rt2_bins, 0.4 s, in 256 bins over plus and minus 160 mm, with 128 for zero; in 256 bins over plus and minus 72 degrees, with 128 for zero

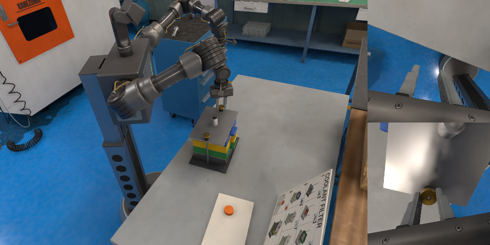R 476 -1 221, 0 0 -100, -99 -11 0, 27. L 499 360 277, 0 0 -100, -35 -94 0, 35. Base. Camera 379 -1093 1041, -7 76 -64, 100 2 -9

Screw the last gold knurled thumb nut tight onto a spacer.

0 127 128 128 128 128 48 253 128 128 128 128 128 128 173 128 128 128
